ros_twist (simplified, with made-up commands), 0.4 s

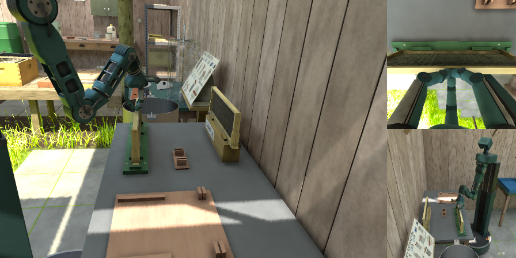R 439 52 178, -1 1 -100, -90 -43 0, 0, tips 0 -8 152, 7 4 152, -7 4 152. Base. Camera -162 -922 554, 65 66 -38, 73 -68 5

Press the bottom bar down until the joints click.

twist: {linear: {x: 0.002, y: 0.001, z: -0.050}, angular: {x: 0.00, y: 0.00, z: 0.00}}
gripper: {position: 0.000}
thumb: {thumb_x: 0.000, thumb_y: 0.031, thumb_z: -0.016}
index: {index_x: -0.040, index_y: -0.023, index_z: -0.028}
middle: {middle_x: 0.040, middle_y: -0.022, middle_z: -0.029}
cmd_vel: {linear: {x: 0.000, y: 0.000}, angular: {z: 0.000}}
